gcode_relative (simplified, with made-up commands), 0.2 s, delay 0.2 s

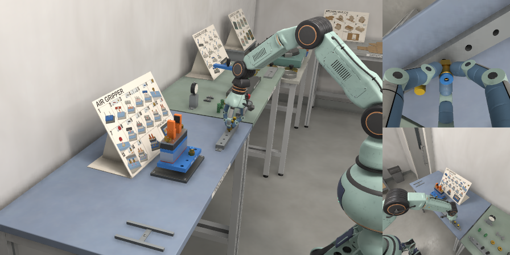R 545 -193 52, 14 8 -99, 86 49 16, 12, tips 0 -14 146, 12 7 146, -12 6 146. Base. Camera 164 1418 768, 30 -86 -41, -94 -34 3

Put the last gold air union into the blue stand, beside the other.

G91 G1 X5.6 Y33.9 Z14.6 A-0.2 B0.5 C-2.8 S0.0
M100 (thumb) 0.0 3.0 -2.2
M100 (index) -3.2 -1.5 -2.1
M100 (middle) 3.1 -2.2 -2.5
